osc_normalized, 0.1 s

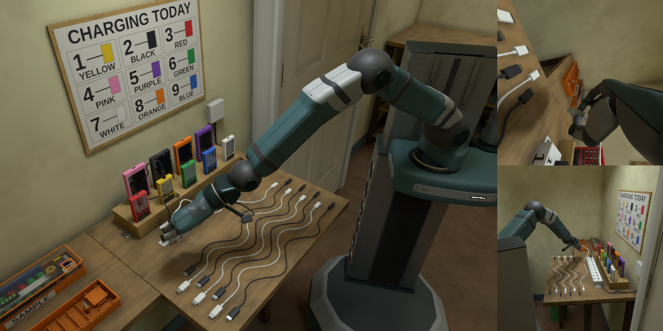R 445 -647 89, -8 -62 -78, 88 -42 24, 4, tips 18 33 106, 18 59 109, 7 44 64. Base. Camera 1011 -327 749, -79 -18 -59, -22 98 0

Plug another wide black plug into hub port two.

[-0.103, -0.013, 0.010, -0.101, 0.120, 0.056, 1.00, 0.000, 0.000, 0.000, 0.000, 0.000, 0.000, 0.000, 0.000, 0.000, 0.000, 0.000, 0.000]
